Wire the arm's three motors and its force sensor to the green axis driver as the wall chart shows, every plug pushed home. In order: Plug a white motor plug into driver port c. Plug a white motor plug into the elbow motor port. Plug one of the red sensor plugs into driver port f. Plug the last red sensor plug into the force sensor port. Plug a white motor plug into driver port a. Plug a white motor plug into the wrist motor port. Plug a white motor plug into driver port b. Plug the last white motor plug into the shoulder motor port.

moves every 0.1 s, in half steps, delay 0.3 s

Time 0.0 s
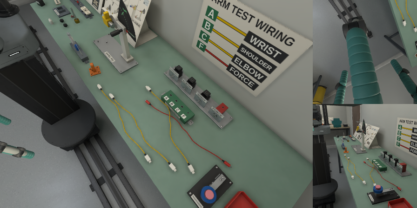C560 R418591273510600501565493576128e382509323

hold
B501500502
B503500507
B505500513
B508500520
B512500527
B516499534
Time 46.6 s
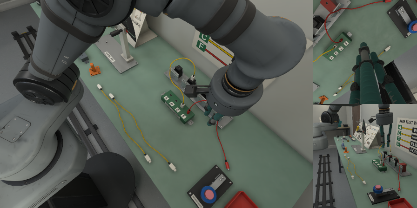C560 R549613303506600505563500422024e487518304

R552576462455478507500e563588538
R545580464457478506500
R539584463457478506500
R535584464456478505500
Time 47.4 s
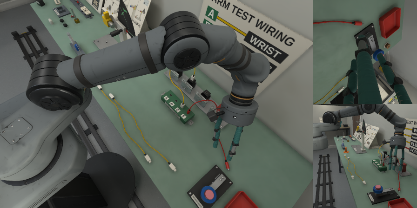C560 R569646287502584445584469456061e516552317

R507544492
R501522498
R500508500
hold
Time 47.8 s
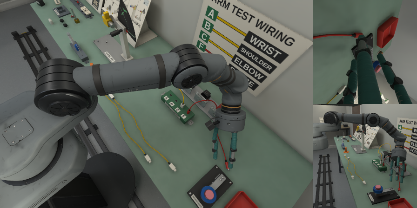C560 R573661282505571430589465471060e522573321

hold
hold
R504504500499500502462
R511510498
R524520492500502500500
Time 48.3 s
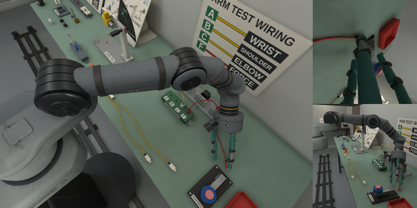C560 R573663282506571430589465472060e522576321

R531528490500502500500
R523534489500502500500
R511532493
R505522498
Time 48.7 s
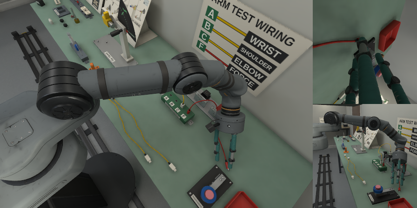C560 R575665281505571430589465471046e524581319

R502512501
hold
R502512501500500500490
R502512501500500500490
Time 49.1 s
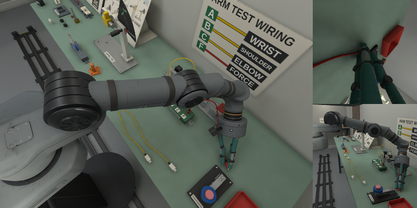C560 R578670279504570429589465470022e526591315

R503512499502500501490
R504510500502500501481
hold
hold
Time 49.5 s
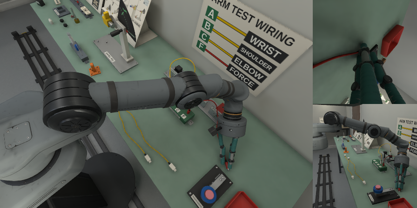C560 R578670279504570429589465471019e526592315

R503506499
R503500499
R503488499
R501472498
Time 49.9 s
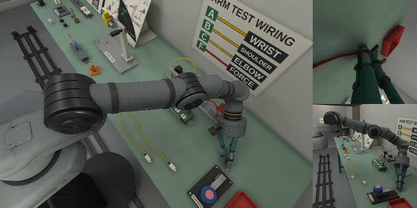C560 R578670280504570429589465470015e526593315

R500462500
R497472501e495472507
R498490499500500500500e494492504
hold
